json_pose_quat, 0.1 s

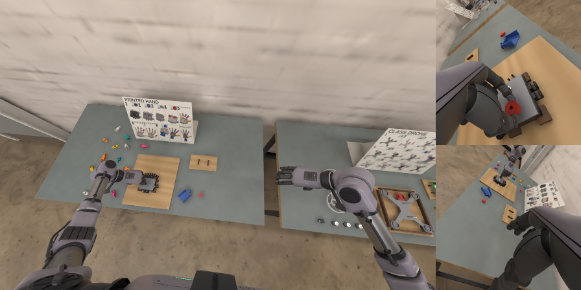R 340 -300 299, 0 0 -100, 18 98 0, 96, tips 15 -12 123, 26 105 124, 5 106 125, -16 106 122, -40 102 103. L 301 476 50, 1 1 -100, -10 99 0, 9, tips 15 -29 124, 22 -62 125, 5 -45 63, -12 -42 56, -28 -40 51. Base. Camera 218 6 944, 39 4 -92, 11 -99 0
{"right": {"position": [0.340, -0.300, 0.299], "rotation": [0.001, 0.088, 0.996, 0.002], "gripper": 0.096, "thumb": [0.015, -0.012, 0.123], "index": [0.026, 0.105, 0.124], "middle": [0.005, 0.106, 0.125], "ring": [-0.016, 0.106, 0.122], "little": [-0.040, 0.102, 0.103]}, "left": {"position": [0.301, 0.476, 0.050], "rotation": [0.007, -0.052, 0.999, 0.002], "gripper": 0.009, "thumb": [0.015, -0.029, 0.124], "index": [0.022, -0.062, 0.125], "middle": [0.005, -0.045, 0.063], "ring": [-0.012, -0.042, 0.056], "little": [-0.028, -0.040, 0.051]}, "base": [0.000, 0.000, 0.000]}

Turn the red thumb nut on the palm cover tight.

{"left": {"position": [0.300, 0.474, 0.050], "rotation": [-0.001, 0.204, 0.979, 0.000], "gripper": 0.000, "thumb": [0.017, -0.043, 0.120], "index": [0.021, -0.048, 0.120], "little": [-0.027, -0.040, 0.051]}}
